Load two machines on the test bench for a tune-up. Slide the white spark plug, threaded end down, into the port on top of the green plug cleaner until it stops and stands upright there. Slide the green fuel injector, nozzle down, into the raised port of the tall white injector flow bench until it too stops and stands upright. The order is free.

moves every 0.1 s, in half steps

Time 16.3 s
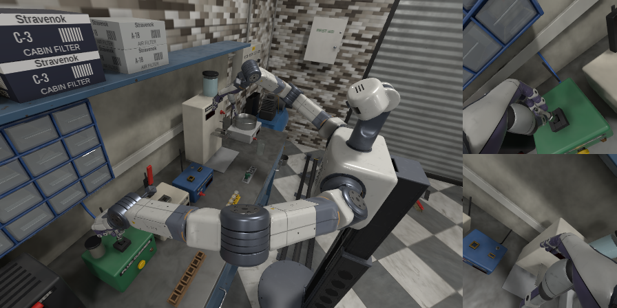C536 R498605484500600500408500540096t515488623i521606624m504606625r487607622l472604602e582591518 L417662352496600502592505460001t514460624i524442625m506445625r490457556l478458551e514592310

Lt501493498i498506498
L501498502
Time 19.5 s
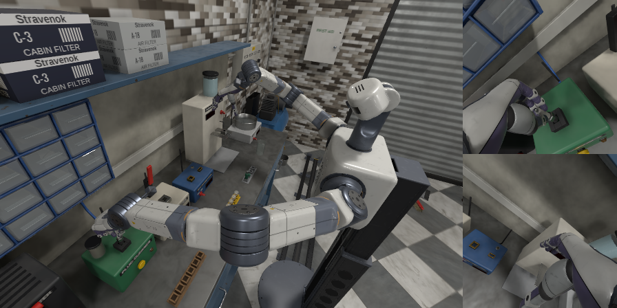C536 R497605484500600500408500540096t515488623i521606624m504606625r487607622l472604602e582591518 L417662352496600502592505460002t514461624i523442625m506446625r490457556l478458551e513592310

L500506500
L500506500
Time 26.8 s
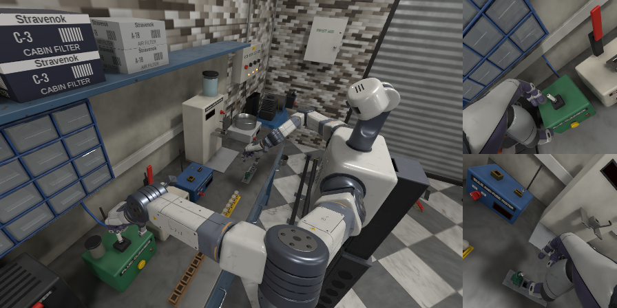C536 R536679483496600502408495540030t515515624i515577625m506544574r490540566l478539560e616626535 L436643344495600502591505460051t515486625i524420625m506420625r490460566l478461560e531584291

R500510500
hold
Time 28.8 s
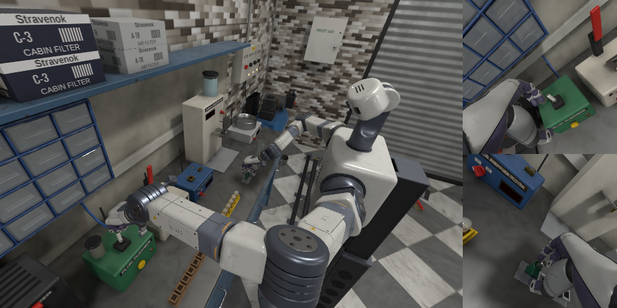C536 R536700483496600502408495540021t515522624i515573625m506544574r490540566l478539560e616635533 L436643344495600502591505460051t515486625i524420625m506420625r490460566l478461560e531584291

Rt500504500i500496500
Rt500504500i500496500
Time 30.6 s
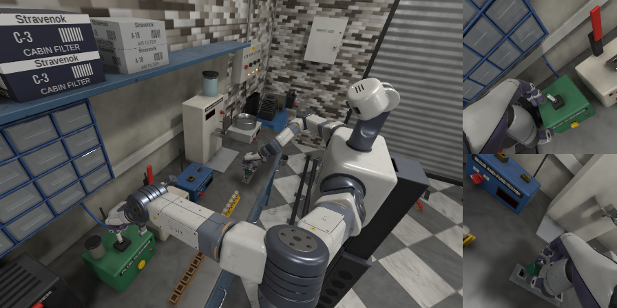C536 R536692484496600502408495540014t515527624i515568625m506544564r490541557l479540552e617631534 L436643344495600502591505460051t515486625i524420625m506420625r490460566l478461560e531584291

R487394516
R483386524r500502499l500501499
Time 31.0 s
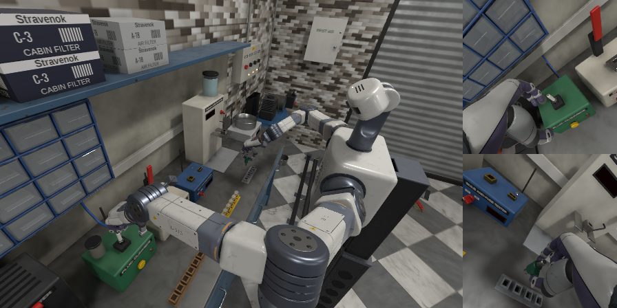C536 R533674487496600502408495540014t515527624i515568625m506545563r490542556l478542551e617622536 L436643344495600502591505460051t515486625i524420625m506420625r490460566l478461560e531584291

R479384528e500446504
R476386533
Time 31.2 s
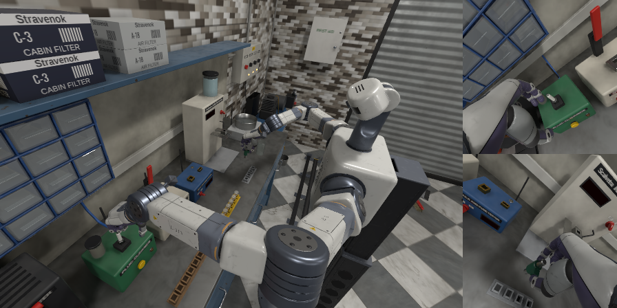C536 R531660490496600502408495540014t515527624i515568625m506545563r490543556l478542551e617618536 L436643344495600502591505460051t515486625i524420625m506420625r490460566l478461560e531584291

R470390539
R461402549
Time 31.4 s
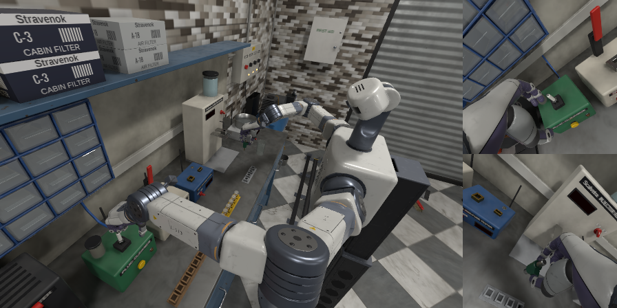C536 R529652493496600502408495540014t515527624i515568625m506545563r490543556l478542551e617613536 L436642344495600502591505460051t515486625i524420625m506420625r490460566l478461560e531584291

R451414562
R444432576
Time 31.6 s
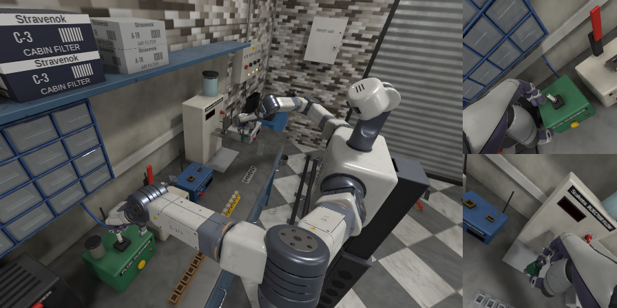C536 R524641499496600502408496540014t515527624i515568625m506545563r490543556l478542551e616610536 L437643344495600502591505460051t515486625i524420625m506420625r490460566l478461560e531584291

R435452587
R430472591
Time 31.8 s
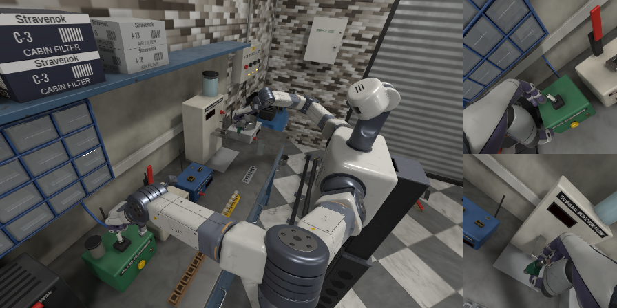C536 R518635507496600502408496540014t515527624i515568625m506545563r490543556l478542551e614609535 L436643344495600502591505460051t515486625i524420625m506420625r490460566l478461560e531584291

R427490595
R429500592
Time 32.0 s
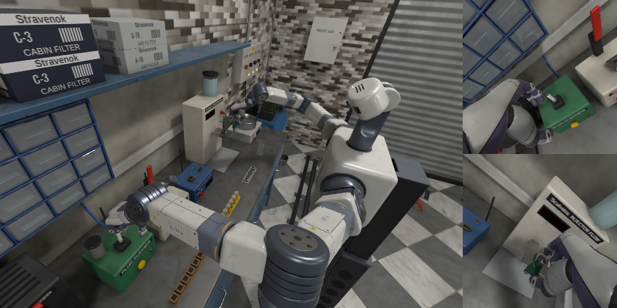C536 R511634516496600501408496540014t515527624i515568625m506545563r490543556l478542551e610609535 L436643344495600502591505460051t515486625i524420625m506420625r490460566l478461560e531584291

R433506588
R442510576
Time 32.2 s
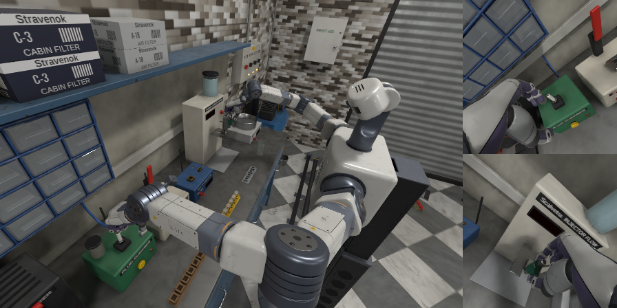C536 R504634524496600501408496540014t515527624i515568625m506545563r490543556l478542551e607609534 L436643344495600501591505460051t515486625i524420625m506420625r490460566l478461560e531584291

R457520560
R470524539
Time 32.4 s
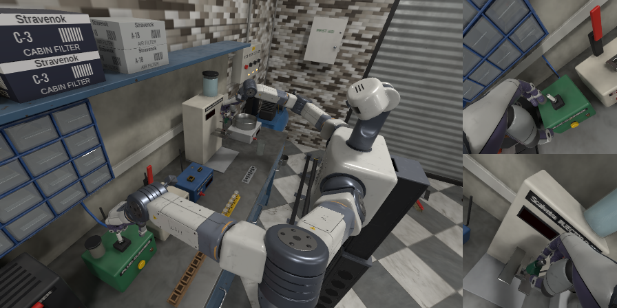C536 R500635529496600501408496540014t515527624i515568625m506545563r490543556l478542551e603609533 L436643344495600501591505460051t515486625i524420625m506420625r490460566l478461560e531584291

R483524524
R491518510
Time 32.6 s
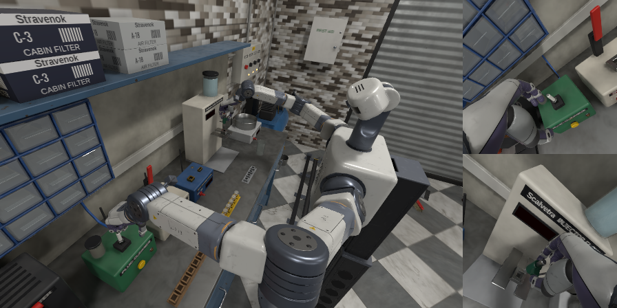C536 R498638533496600501408496540014t515527624i515568625m506545563r490543556l478542551e602610532 L436643344495600502591505460051t515486625i524420625m506420625r490460566l478461560e531584291

hold
hold
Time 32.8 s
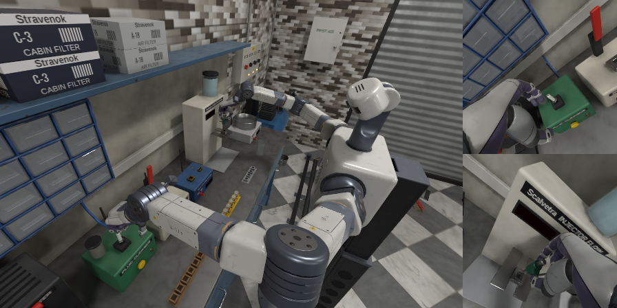C536 R497639533496600502408496540014t515527624i515568625m506545563r490543556l478542551e602611532 L436643344495600502591505460051t515486625i524420625m506420625r490460566l478461560e531584291

hold
hold
R502502499
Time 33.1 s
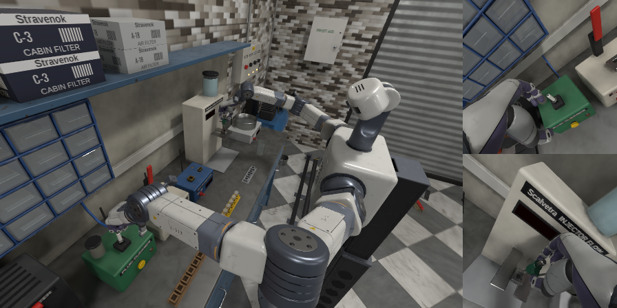C536 R497639533496600502408495540014t515527624i515568625m506545563r490543556l478542551e602611532 L436643344495600502591505460051t515486625i524420625m506420625r490460566l478461560e531584291

R503504497
R505508496
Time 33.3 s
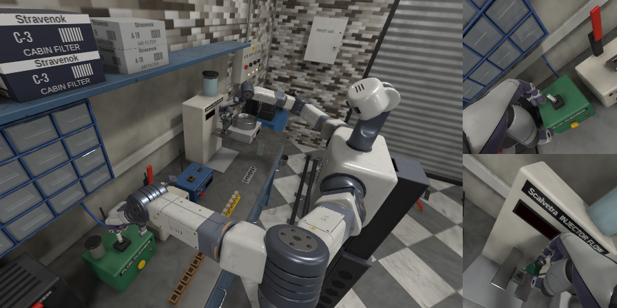C536 R498639533496600502408495540014t515527624i515568625m506545563r490543556l478542551e602611532 L436643344495600502591505460051t515486625i524420625m506420625r490460566l478461560e531584291

R505510496
R505512496
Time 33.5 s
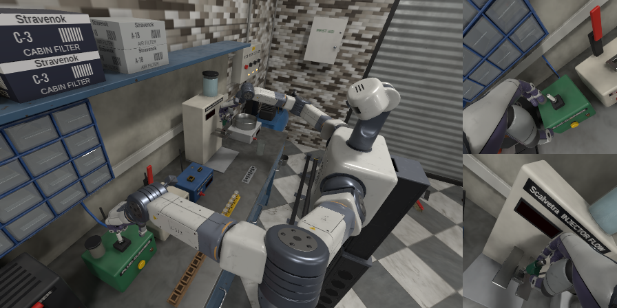C536 R498640533496600502408495540014t515527624i515568625m506545563r490543556l478542551e603611533 L436643344495600502591505460051t515486625i524420625m506420625r490460566l478461560e531584291

R503512497
R501512497
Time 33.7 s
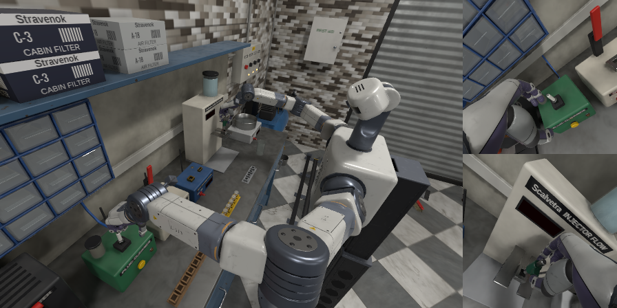C536 R498642532496600502408495540014t515527624i515568625m506545563r490543556l478542551e603612533 L436643344495600502591505460051t515486625i524420625m506420625r490460566l478461560e531584291

R500512500
R500512500
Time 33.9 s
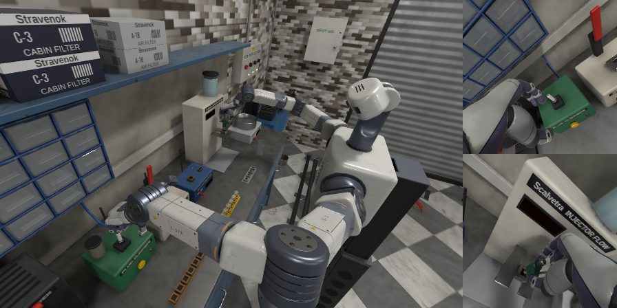C536 R498643532496600502408495540014t515527624i515568625m506545563r490543556l478542551e604612533 L436643344495600502591505460051t515486625i524420625m506420625r490460566l478461560e531584291

R500514500
R500512500
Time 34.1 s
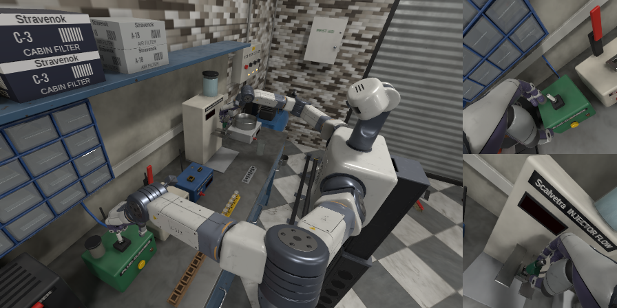C536 R498644532496600502408496540014t515527624i515568625m506545563r490543556l478542551e604613533 L436643344495600502591505460051t515486625i524420625m506420625r490460566l478461560e531584291

R500512500
R500512500
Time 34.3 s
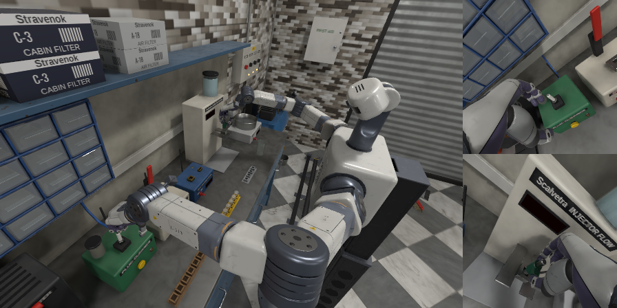C536 R498645532496600502408495540014t515527624i515568625m506545563r490543556l478542551e604613533 L436643344495600502591505460051t515486625i524420625m506420625r490460566l478461560e531584291

R502514499
R502514499
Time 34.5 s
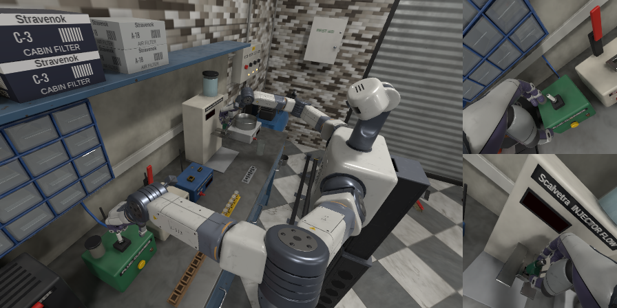C536 R498646532496600502408495540014t515527624i515568625m506545563r490543556l478542551e604614533 L436643344495600502591505460051t515486625i524420625m506420625r490460566l478461560e531584291

R500512500
R500512500
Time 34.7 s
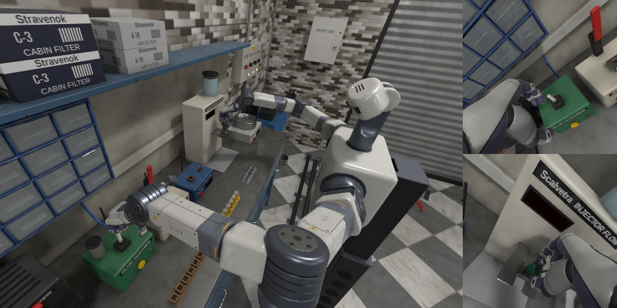C536 R498648532496600502408495540014t515527624i515568625m506545563r490543556l478542551e604614533 L436643344495600502591505460051t515486625i524420625m506420625r490460566l478461560e531584291

R500510500
R500508500
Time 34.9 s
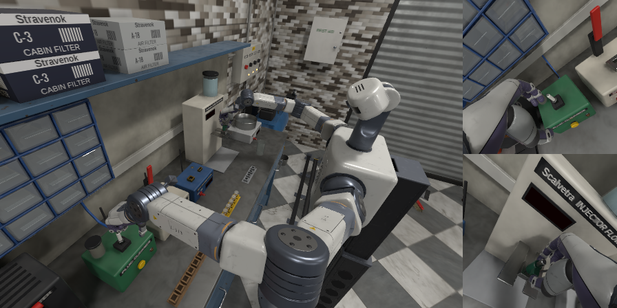C536 R498649532496600502408495540014t515527624i515568625m506545563r490543556l478542551e604615533 L436643344495600502591505460051t515486625i524420625m506420625r490460566l478461560e531584291

R500506500
R500506500
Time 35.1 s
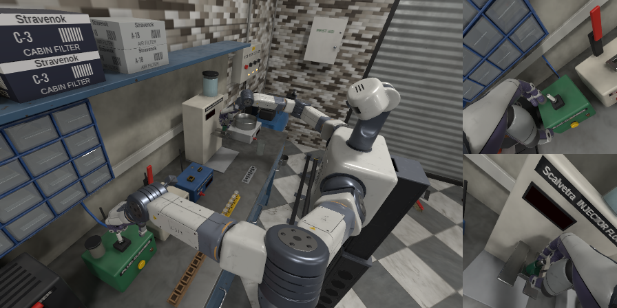C536 R498649532496600502408495540014t515527624i515568625m506545563r490543556l478542551e604615533 L436643344495600502591505460051t515486625i524420625m506420625r490460566l478461560e531584291

R500506500
R500506500
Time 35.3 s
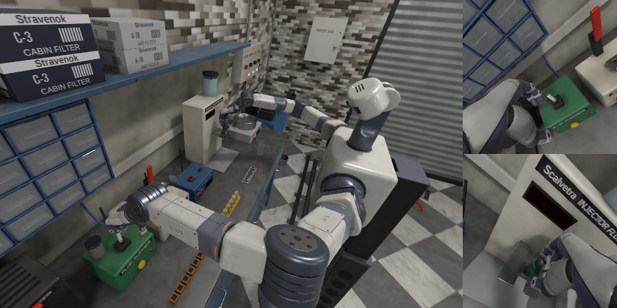C536 R498649532496600502408495540014t515527624i515568625m506545563r490543556l478542551e604615533 L436643344495600502591505460051t515486625i524420625m506420625r490460566l478461560e531584291

R500506500
R500508500
R498500501
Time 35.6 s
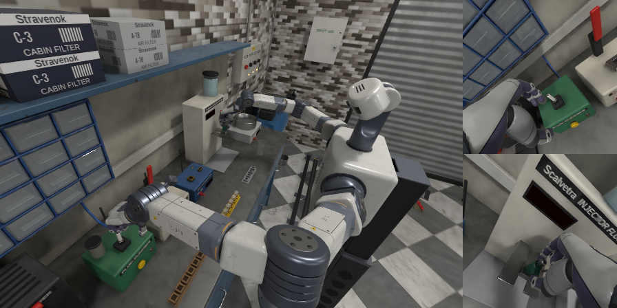C536 R498650532495600502408495540014t515527624i515568625m506545563r490543556l478542551e605615533 L437642344495600502591505460051t515486625i524420625m506420625r490460566l478461560e531584291

hold
hold
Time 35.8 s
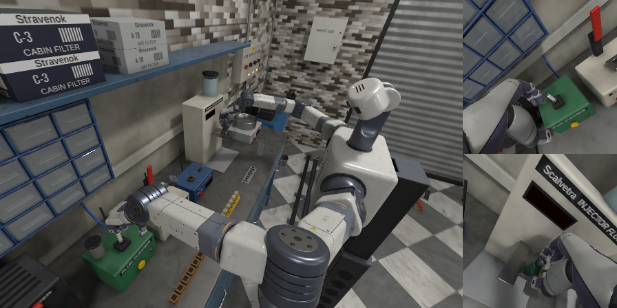C536 R498649532496600502408495540014t515527624i515568625m506545563r490543556l478542551e604615533 L437643344495600502591505460051t515486625i524420625m506420625r490460566l478461560e531584291

Rt503516495
hold
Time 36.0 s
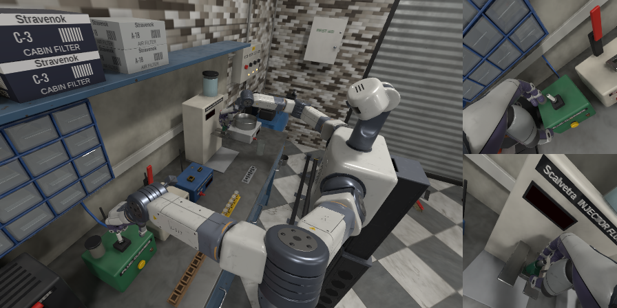C536 R498650532496600502408495540014t515527624i515568625m506545563r490543556l478542551e604615533 L436643344495600502591505460051t515486625i524420625m506420625r490460566l478461560e531584291

hold
Rt501511498i501489498
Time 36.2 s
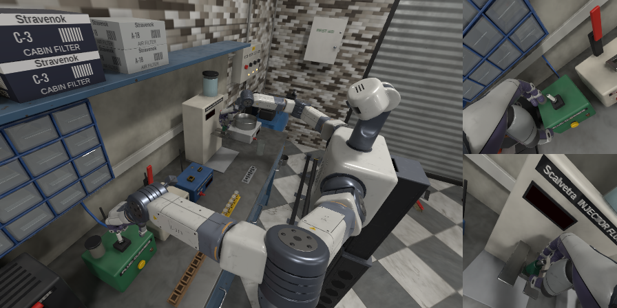C536 R498649532496600502408495540014t515527624i515568625m506545563r490543556l478542551e604615533 L437643344495600502591505460051t515486625i524420625m506420625r490460566l478461560e531584291

Rt500503500i500497500
R502502499t499499500i500501500
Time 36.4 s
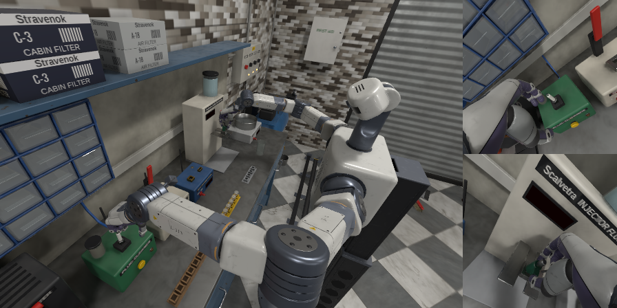C536 R498649532496600502408495540015t515526624i515568625m506545563r490543556l478542551e604615533 L436643344495600502591505460051t515486625i524420625m506420625r490460566l478461560e531584291

Rt500497500i501503500
Rt500494500i501505500m500500501
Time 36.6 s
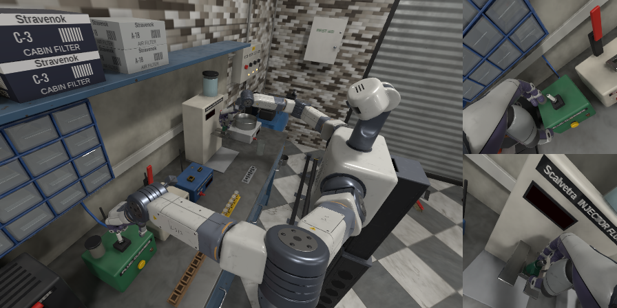C536 R498650532496600502408495540017t515526624i515569625m506545563r490543556l478542551e605615533 L436643344495600502591505460051t515486625i524420625m506420625r490460566l478461560e531584291

Rt500492500i500507500m500499505r500499502l500499501
Rt500494500i500504500m500499506r500498506l501498505
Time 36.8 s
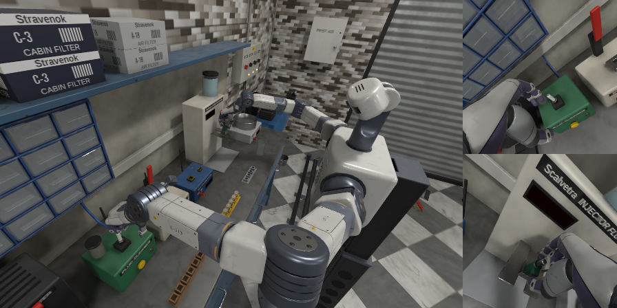C536 R498650532496600502408495540024t515521624i515574625m506545564r490543556l478542551e605615533 L436643344495600502591505460051t515486625i524420625m506420625r490460566l478461560e531584291

Rt500497500m500500506r500499505l501497505
R500494500t500497500i500502500m500500506r500499503l501499506
